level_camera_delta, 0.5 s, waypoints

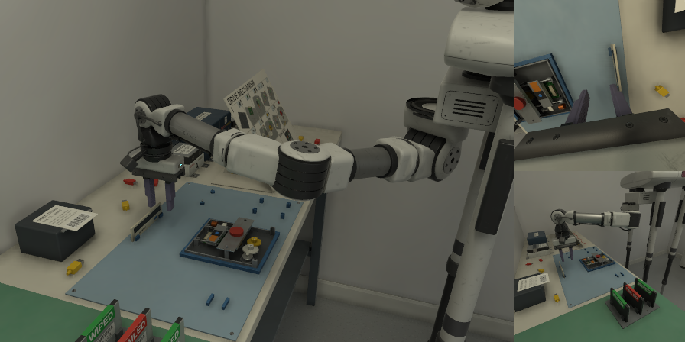R -212 507 911, 0 100 1, -95 0 32, 39. Base. Camera 584, 1 42 91, 100 -3 0

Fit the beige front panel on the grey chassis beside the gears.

R461515513499499501500 B500500500
